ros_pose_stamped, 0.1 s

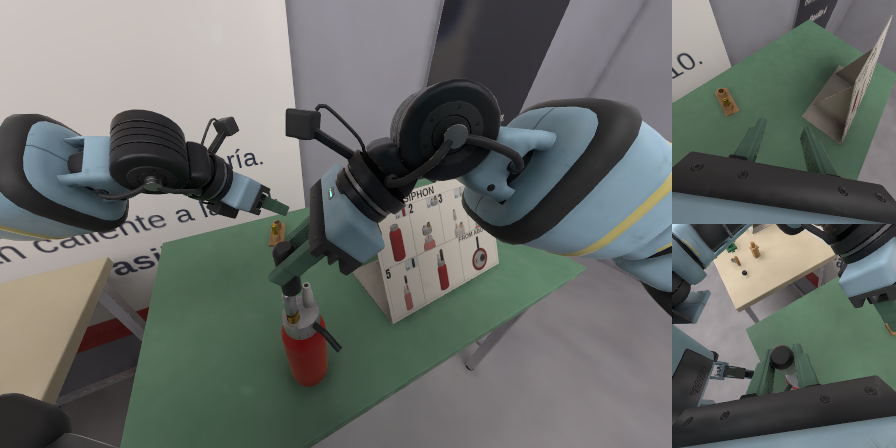R 367 119 326, -21 68 -71, 96 30 0, 25. L 541 221 288, 66 -28 -70, -39 -92 0, 48. Base. Head 12 37. Camera 199 19 524, 78 17 -60, 21 -98 0
right_pose: {position: {x: 0.3669, y: 0.1186, z: 0.3256}, orientation: {x: -0.548, y: -0.744, z: -0.229, w: 0.307}}
right_gripper: {position: 0.0255}
left_pose: {position: {x: 0.5408, y: 0.2214, z: 0.2876}, orientation: {x: 0.903, y: -0.182, z: 0.382, w: 0.076}}
left_gripper: {position: 0.0485}
base: {forward: 0.0000, left: 0.0000, turn_left: 0.000}
head: {pan: 0.210, tilt: 0.647}

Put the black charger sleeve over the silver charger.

right_pose: {position: {x: 0.3649, y: 0.1237, z: 0.3030}, orientation: {x: -0.548, y: -0.743, z: -0.230, w: 0.308}}
right_gripper: {position: 0.0167}
left_pose: {position: {x: 0.5409, y: 0.2211, z: 0.2876}, orientation: {x: 0.903, y: -0.182, z: 0.382, w: 0.076}}
base: {forward: 0.0000, left: 0.0001, turn_left: 0.000}
head: {pan: 0.208, tilt: 0.647}
